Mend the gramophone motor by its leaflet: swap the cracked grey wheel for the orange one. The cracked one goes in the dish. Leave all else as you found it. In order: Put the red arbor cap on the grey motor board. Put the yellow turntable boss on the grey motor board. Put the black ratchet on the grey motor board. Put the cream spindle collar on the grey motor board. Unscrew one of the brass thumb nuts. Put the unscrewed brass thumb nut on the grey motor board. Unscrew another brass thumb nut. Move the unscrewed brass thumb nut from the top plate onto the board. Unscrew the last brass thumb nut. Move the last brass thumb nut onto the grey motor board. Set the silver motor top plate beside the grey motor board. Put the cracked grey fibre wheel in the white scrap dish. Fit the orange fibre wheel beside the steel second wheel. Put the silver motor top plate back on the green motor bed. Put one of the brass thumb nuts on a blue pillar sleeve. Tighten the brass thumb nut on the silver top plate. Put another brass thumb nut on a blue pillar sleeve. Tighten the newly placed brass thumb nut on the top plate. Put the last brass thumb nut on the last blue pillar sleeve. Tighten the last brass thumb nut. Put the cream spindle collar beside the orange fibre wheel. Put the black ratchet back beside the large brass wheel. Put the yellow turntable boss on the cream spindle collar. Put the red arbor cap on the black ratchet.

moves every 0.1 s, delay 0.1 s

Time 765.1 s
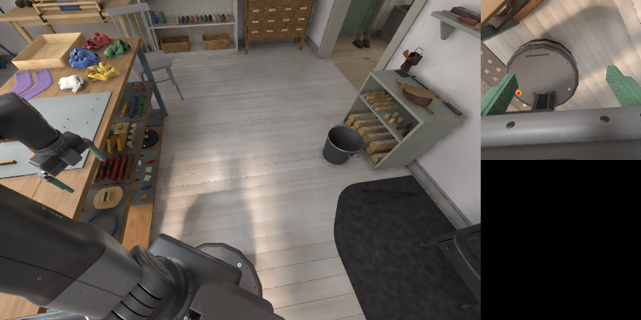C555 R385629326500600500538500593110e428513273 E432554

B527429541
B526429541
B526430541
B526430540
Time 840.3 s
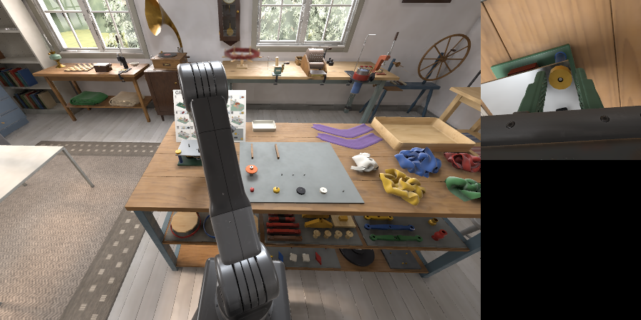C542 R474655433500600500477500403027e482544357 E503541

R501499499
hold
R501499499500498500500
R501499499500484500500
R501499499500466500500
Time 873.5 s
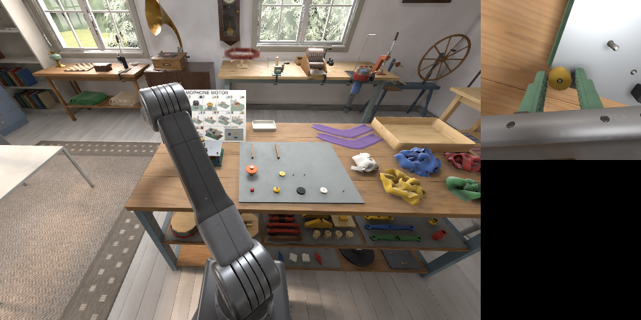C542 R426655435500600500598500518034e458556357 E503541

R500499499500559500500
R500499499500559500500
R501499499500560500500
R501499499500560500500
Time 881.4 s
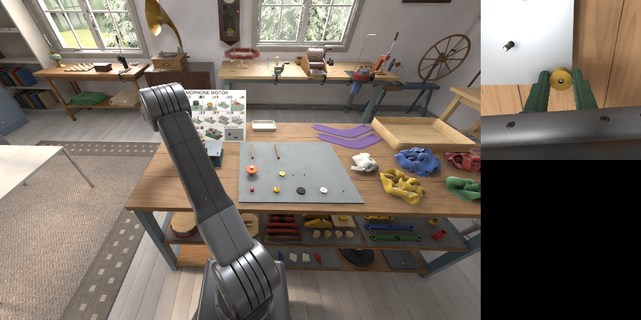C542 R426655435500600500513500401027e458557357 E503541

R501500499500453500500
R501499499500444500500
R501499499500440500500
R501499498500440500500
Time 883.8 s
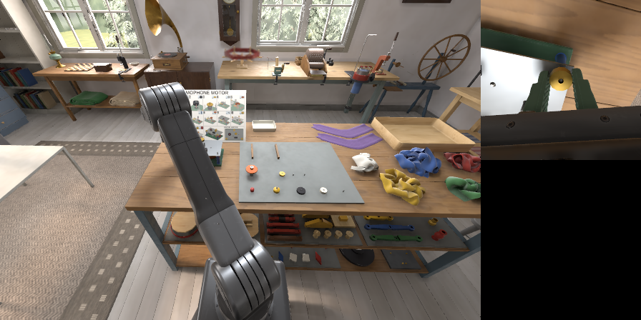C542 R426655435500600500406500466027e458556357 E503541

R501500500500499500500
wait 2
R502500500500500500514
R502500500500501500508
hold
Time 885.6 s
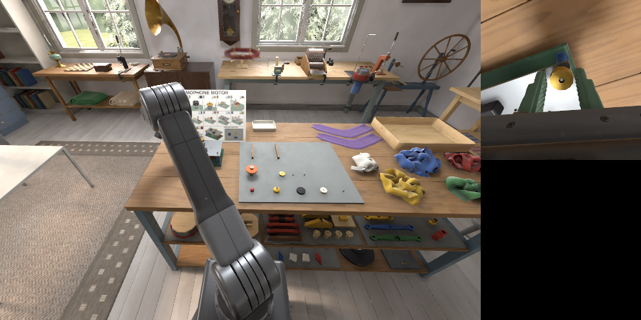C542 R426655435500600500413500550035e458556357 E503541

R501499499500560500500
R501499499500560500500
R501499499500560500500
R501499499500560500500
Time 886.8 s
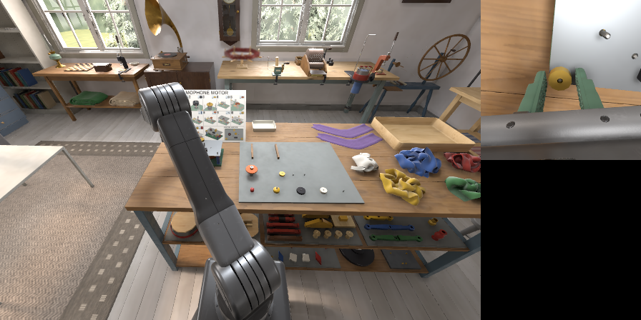C542 R426655435500600500600500496035e458556357 E503541

R501498499500560500500
R501498499500560501500
R501499499501560501500
R501499499500559500500
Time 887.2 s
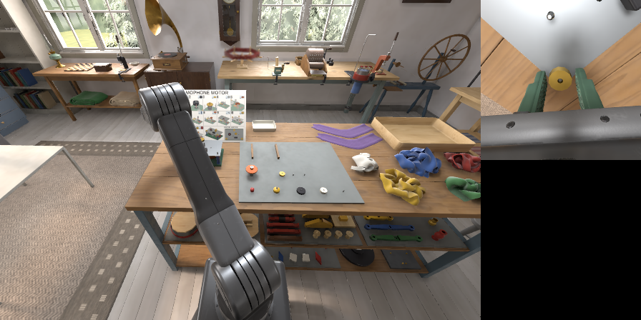C542 R426655435500600500560500420035e458556357 E503541

R501499499500552500500
R501499499500543500465
R501499499500525500500
R501499499500509500500
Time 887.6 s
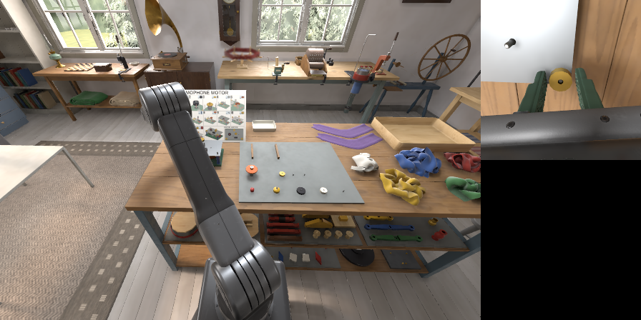C542 R426655435500600500504500400035e458556357 E503541

hold
hold
hold
R501499499500497500500
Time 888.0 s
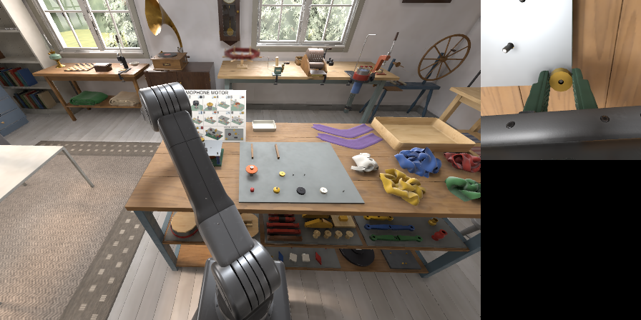C542 R426655435500600500502500400026e458556357 E503541

R501499499500483500500
R501499499500466500500
R501499499500452500500
R501499499500444500500
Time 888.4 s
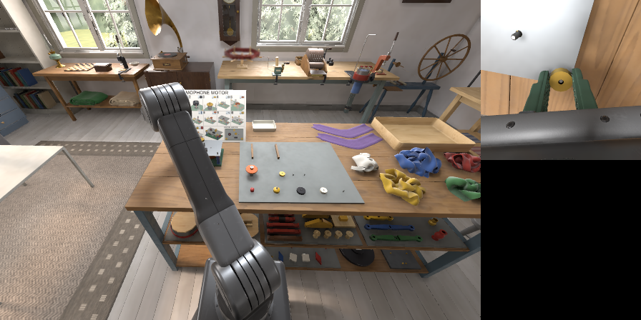C542 R426655435500600500545500411026e458557357 E503541

R501499498500441500500
R501499498500440500500
R501498498500440500500
R501498498500440500500
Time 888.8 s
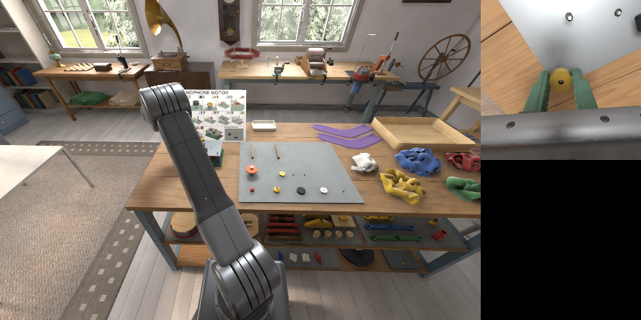C542 R426655435500600500598500478026e458556357 E503541

R502499498500440500500
R502499498500440500500
R502499498499440500500
R502499498499440500500
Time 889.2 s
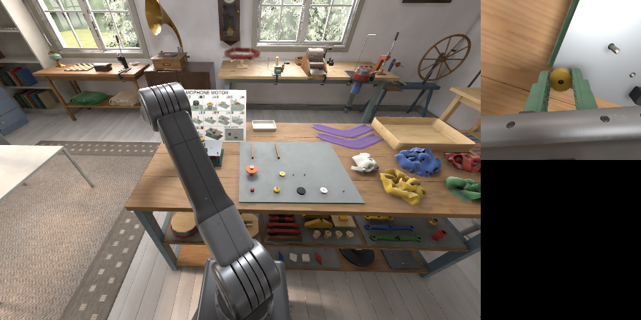C542 R426655435500600500579500562026e458556357 E503541

R502499498500440500500
R503499498500440500500
R503499498499440500500
R503499499500441500500
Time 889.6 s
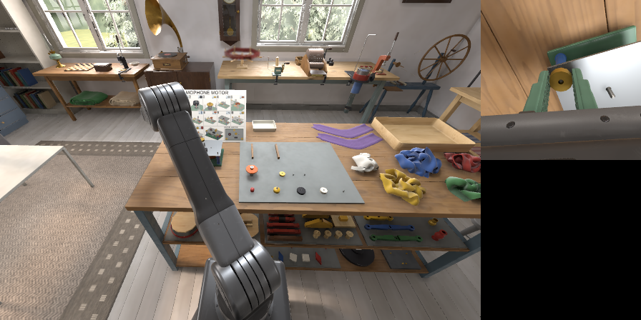C542 R426655435500600500502500600026e458556357 E503541

R503499499500441500500
R503499499500440499500
R503499499500440499500
R503499500500440500500
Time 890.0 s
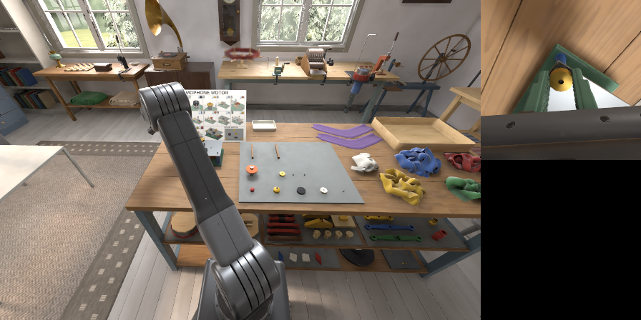C542 R426655434500600500424500565026e458556357 E503541

R503498500500440500500
R502498500500441500500
R502499500501448500500
R502499500501458500500
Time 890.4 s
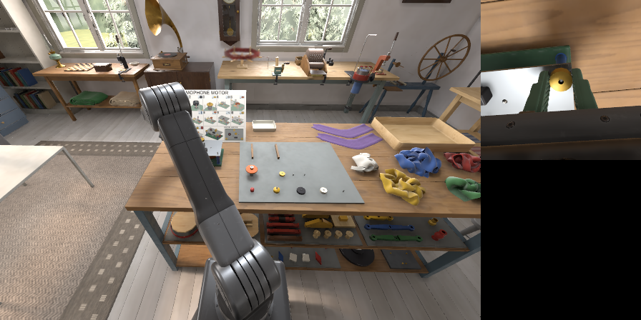C542 R426655434500600500401500487026e458556357 E503541

R502497500501475500500
R501496500
hold
hold
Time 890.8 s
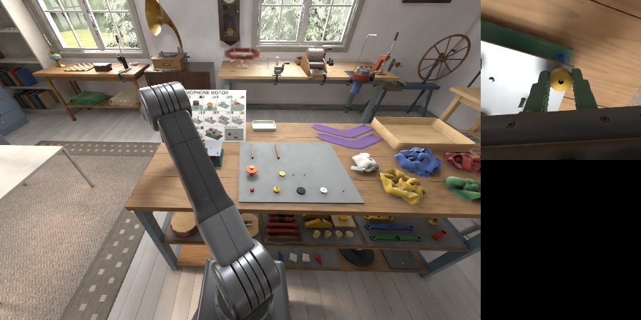C542 R426654434500600500406500465026e459556357 E503541

R501498500500500500500
hold
hold
R501492500
R503484499
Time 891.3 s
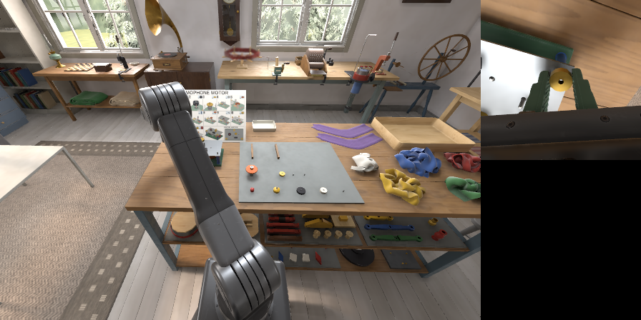C542 R426654435500600499406500465026e459556357 E503541

R512479498
R523479496
R537483493500503500500
R547488491500507500500
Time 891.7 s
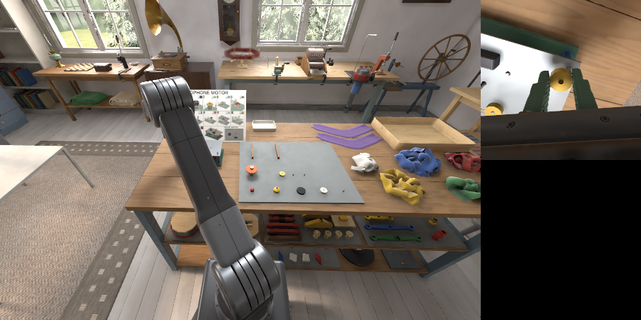C542 R432646434500600500406500465026e465549353 E503541

R549493491500514500500
R543495492500522499500
R537497493500533499500
R534497493500542500500
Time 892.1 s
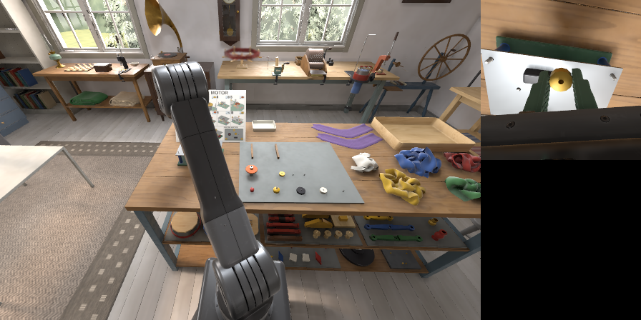C542 R451643430500600500400500491026e474542350 E503541

R536498493500545500500
R539498493500546500500
R544498492500546500500
R548498491500545500500
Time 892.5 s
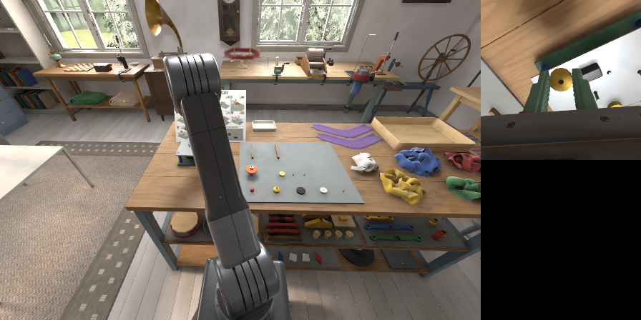C542 R467643428500600500416500555026e482537348 E503541

R552498491500543500500
R555498491499541499500
R556499490499540499500
R555500490500540500500
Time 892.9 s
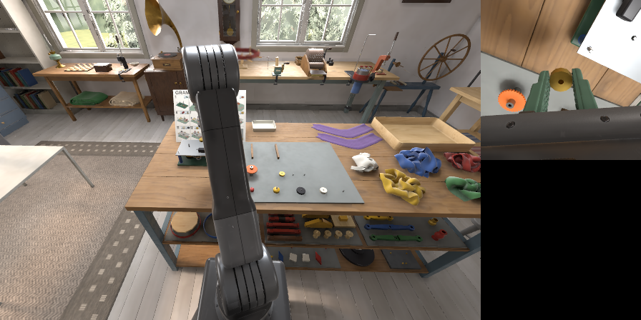C542 R489643424500600500465500594026e493533346 E503541

R555499490500539500500
R555498490500539499500
R554500490500541499500
R552500491500543499500
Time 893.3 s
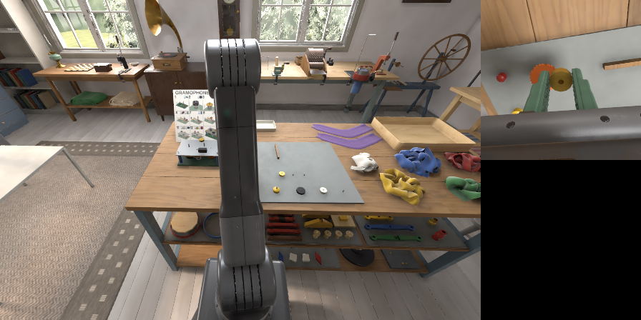C542 R513643420500600500523500597026e503531344 E503541

R549500491500544500500
R545501492500545500500
R540501492500546499500
R535502493500546499500
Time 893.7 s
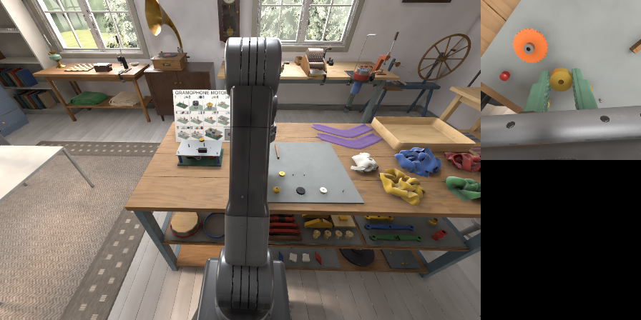C542 R533643417500600500578500562026e511531344 E503541

R532502494500547500500
R532504494500545500500
R539507493500529500500
R547510492500511500500
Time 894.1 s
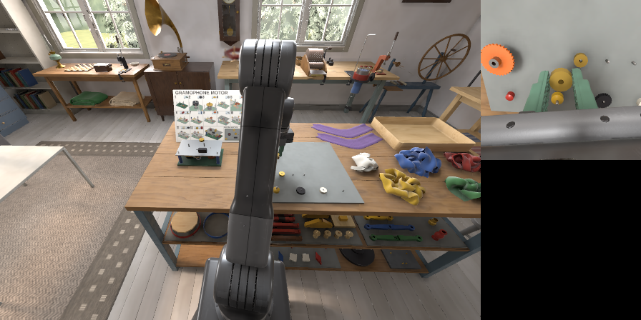C542 R548645414500600500600500501026e519533346 E503541

R548516492
R541521492500500499500
R526521494
R512517497
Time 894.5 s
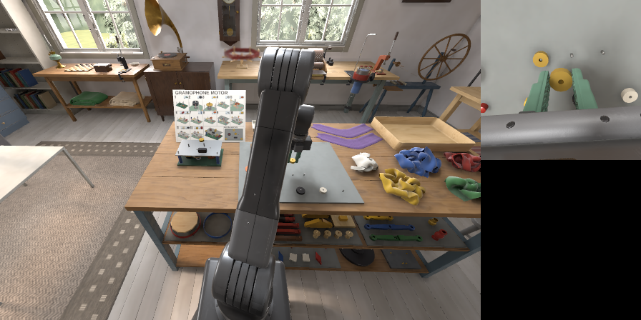C542 R566653411500600500600500497026e528538350 E503541

R503509499
hold
R499499499
hold
hold
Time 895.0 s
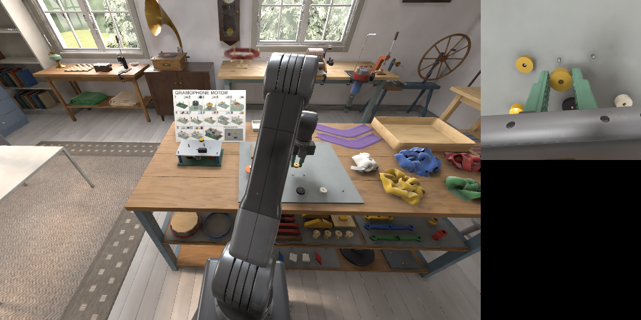C542 R568657411500600500600500497026e529539351 E503541

hold
R498499499
R497499499
hold
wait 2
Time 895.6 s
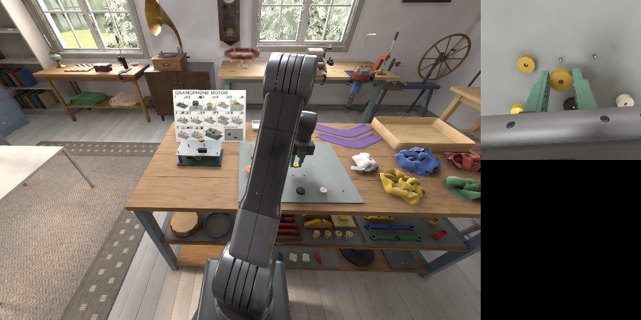C542 R567657411500600500600500497026e528539351 E503541

R499504499
R499510500
R499519500
R500524500
R500521499
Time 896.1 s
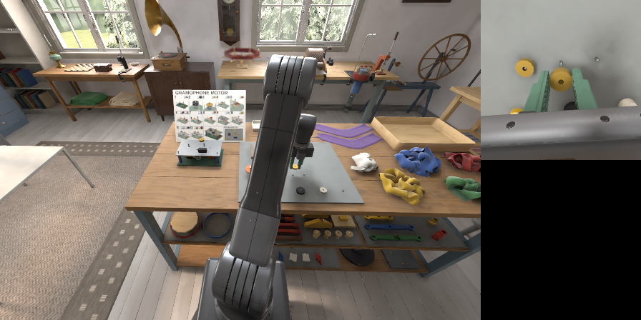C542 R567663411500600500600500497026e530543355 E503541

R500514499
R499509499
R499507500
R499507499
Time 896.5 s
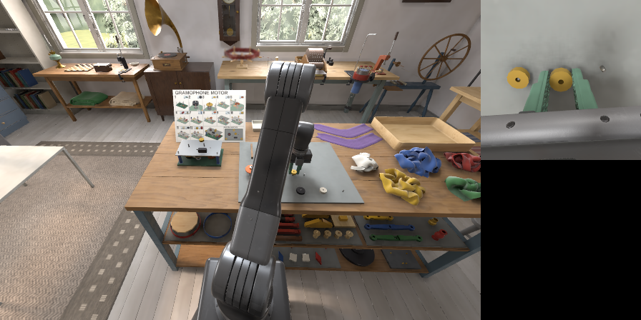C542 R567669411500600500600500497026e531545357 E503541

R499508499
hold
hold
hold
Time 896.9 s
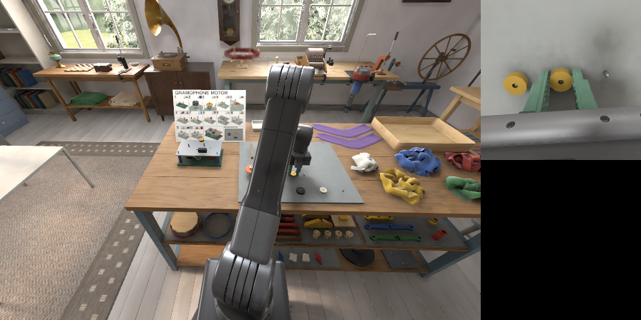C542 R567672411500600500600500497026e531546358 E503541

R500500499500500500516
hold
hold
hold
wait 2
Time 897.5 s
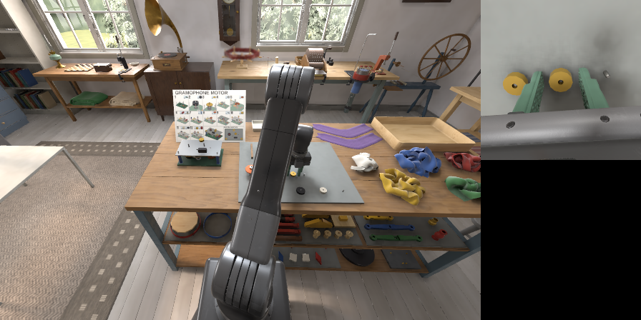C542 R568672411500600500600500497042e531546358 E503541

R499495499
R499488499
R495478501
R488467504
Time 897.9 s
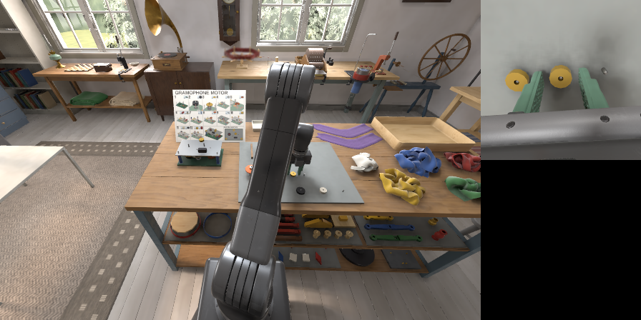C542 R567667411500600500600500497042e530544356 E503541

R477464509
R466468514
R458475517
R453480518
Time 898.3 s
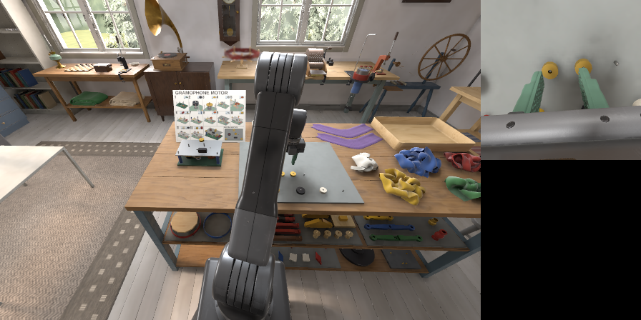C542 R554654417500600500600500497042e521538352 E503541

R453485518500508500500
R456488518501520500500
R458491517500532501504
R459492517500539501500
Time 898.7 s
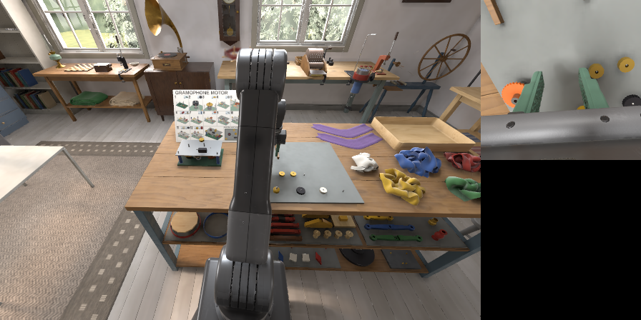C542 R535648425500600500596500471042e512537353 E503541

R457494517500543500500
R454494518501544500500
R452495519501543500497
R452495520500541501500
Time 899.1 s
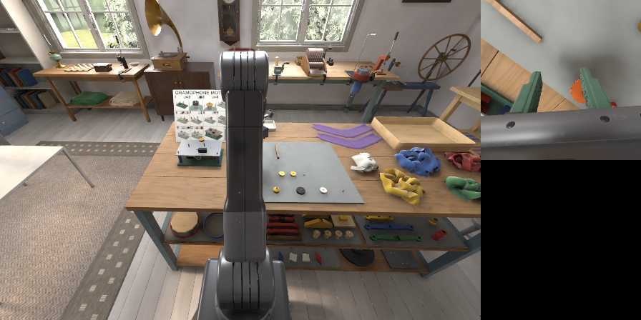C542 R516646433501600500560500420046e502539355 E503541

R451496520500540501500
R450497520501538500500
R450498519501536500500
R451498519500534501500
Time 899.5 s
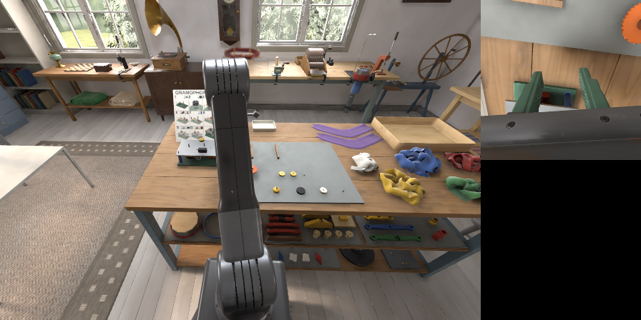C542 R495645442501600500508500400044e492544360 E503541

R451498520500533501500
R451499520500532500500
R451499520501531500500
R451499520501530500500
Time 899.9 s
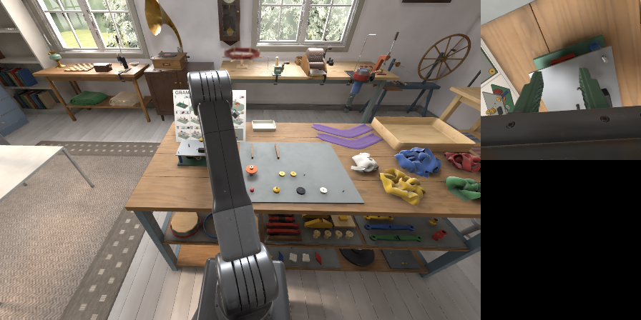C542 R473645451500600500461500408044e482553365 E503541

R452499519501529501500
R455500519500527501500
R463499515500523500500
R474499510500516500500
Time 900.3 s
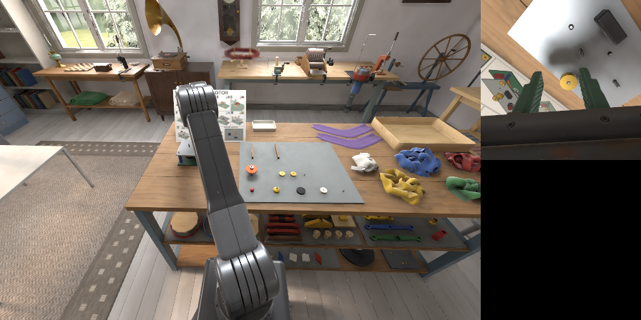C542 R454645459500600499428500430044e472565371 E503541

R487499505501509501500
R496499501
hold
hold
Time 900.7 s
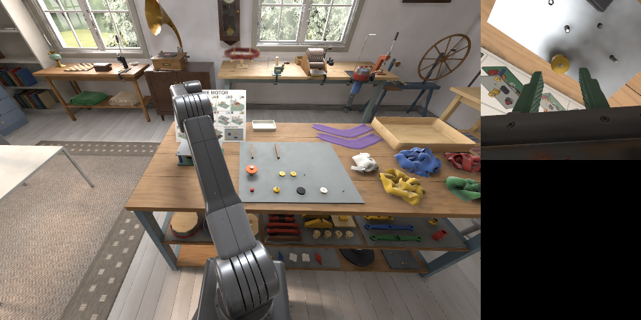C542 R451645461500600500423500436044e470568372 E503541

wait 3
R502499499
R503499499
hold
hold
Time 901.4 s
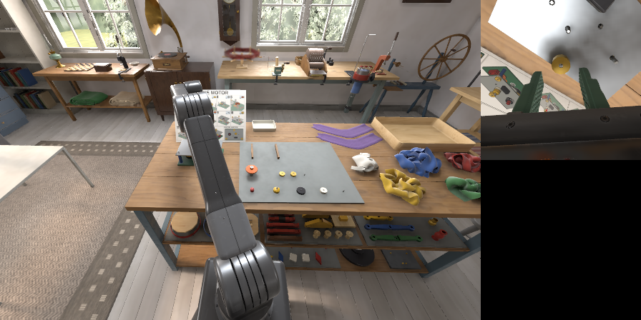C542 R451645461500600500423500436044e470567372 E503541

hold
R501504499
R501510499
R501518499
R501522499
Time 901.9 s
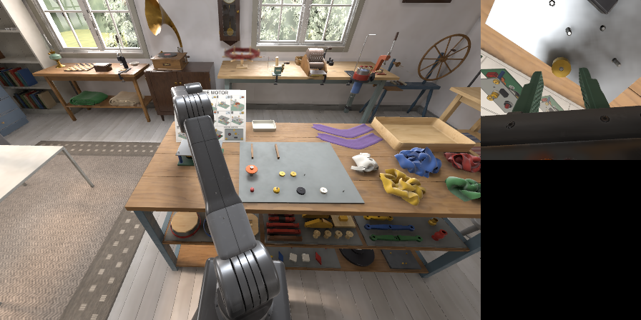C542 R451649461500600500423500436044e470569372 E503541

R501520498
R501513499
R500505499
hold
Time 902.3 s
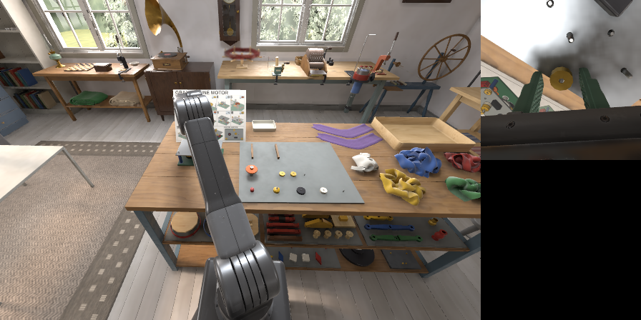C542 R451656461500600500423500436044e470571373 E503541

hold
R501498499500500499460
R501499499500500499460
R501499499500500500460
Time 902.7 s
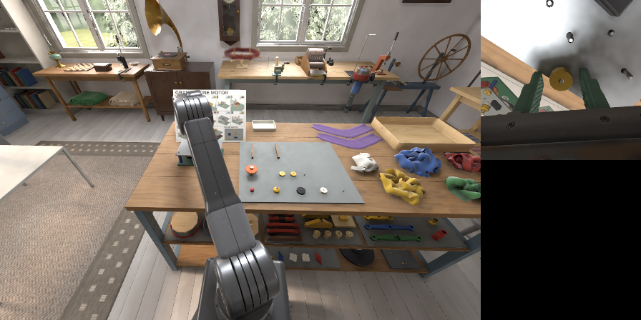C542 R451656461501600500423500436044e469571373 E503541

hold
R501498499500500500472
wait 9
R501498499500488500500
R501498499500473500500
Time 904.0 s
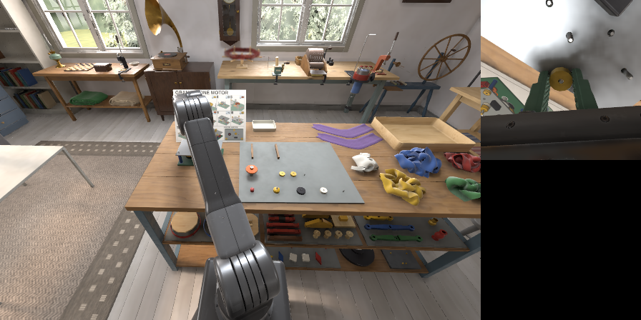C542 R451656461500600500424500435027e469571373 E503541

R501498499500458500500
R501498499500447500500
R501498499500441500500
R501498499500440500500
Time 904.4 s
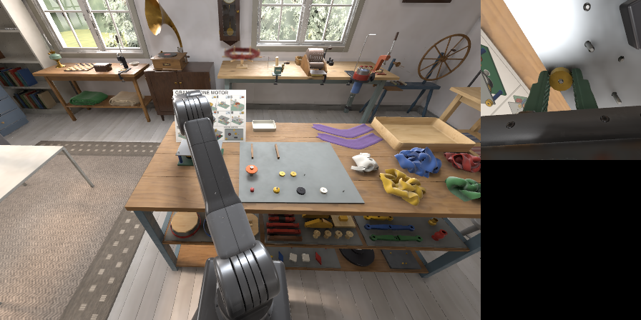C542 R451656461501600500481500402027e469571373 E503541

R501498499500440500500
R501498499500440500500
R501498499500440500500
R501498499500441500500
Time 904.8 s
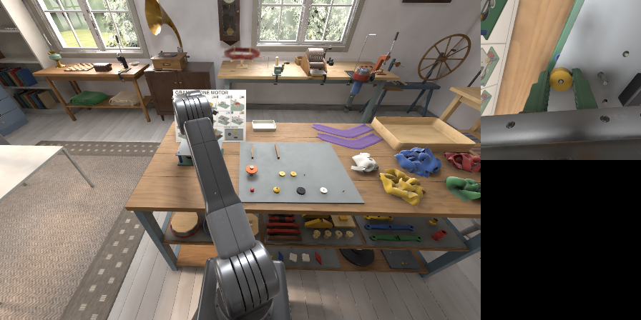C542 R451656461500600500564500423027e470571373 E503541

R501498499500441500500
R501498499500440500500
R501498499500440500500
R501498499500440500500
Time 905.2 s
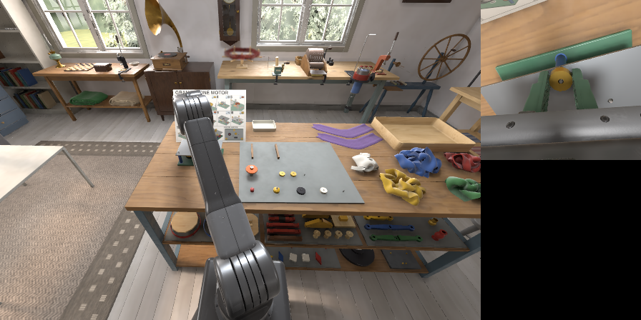C542 R451656461500600501600500500027e470570373 E503541

R501498499500440500500
R501498499500440500500
R501498499500440500500
R501498499500440500500
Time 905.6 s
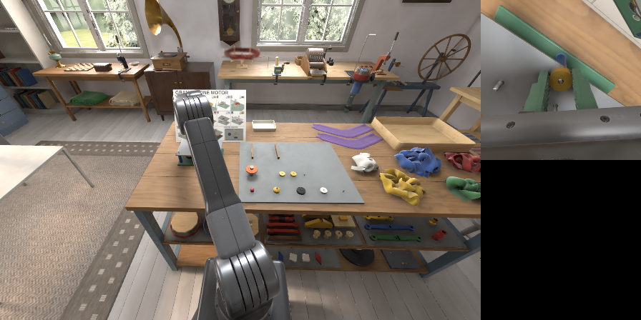C542 R451656461500600500563500578027e470571373 E503541

R501498499500440500500
R502498499500440500500
R502498499500440500500
R502498499500440500500
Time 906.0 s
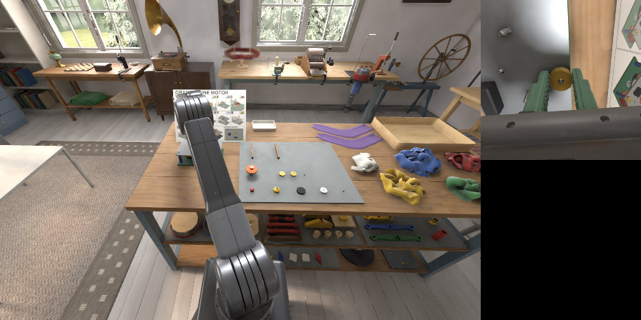C542 R451656461500600500480500598027e470571373 E503541

R501498499500440500500
R501498499500440500500
R501498499500440500500
R501498499500443500500
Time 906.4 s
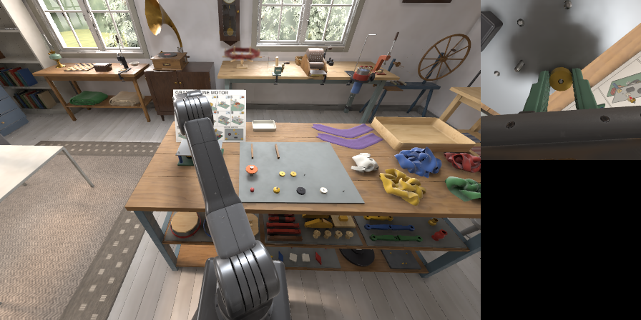C542 R451655461500600500411500546027e470571373 E503541

R501498499500453500500
R501498499500465500500
R501498499500481500500
hold
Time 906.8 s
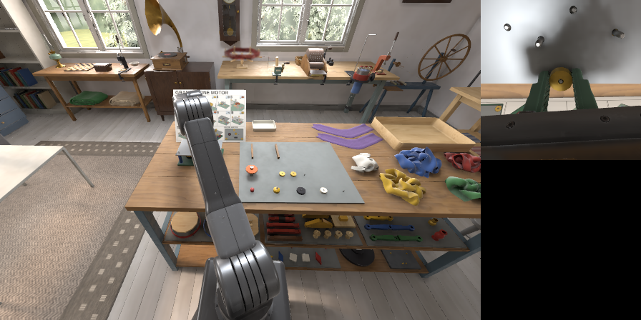C542 R451655461500600499401500486027e470571373 E503541

hold
R501498499500500500514
R501498499500500500508
hold
hold
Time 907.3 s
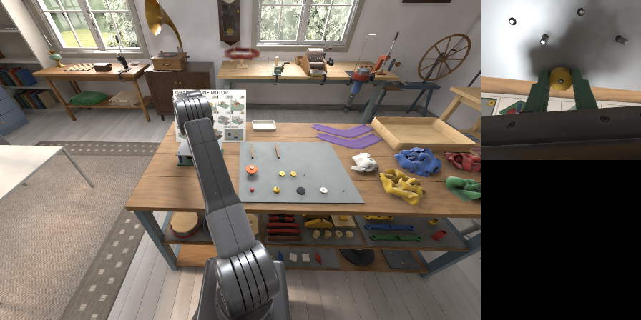C542 R451655461500600500401500484030e470571373 E503541

R501498499500503500500
R501499499500517500500
R501499499500533500500
R501500499500547500500
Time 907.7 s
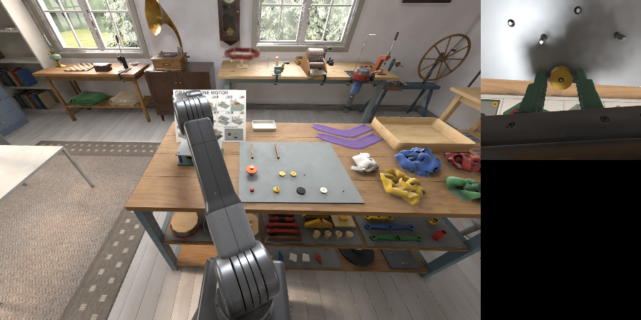C542 R451655461500600500400500501035e470571373 E503541

R501499499500556500500
R501499498500559500500
R501499498501560500500
R501499499501560500500
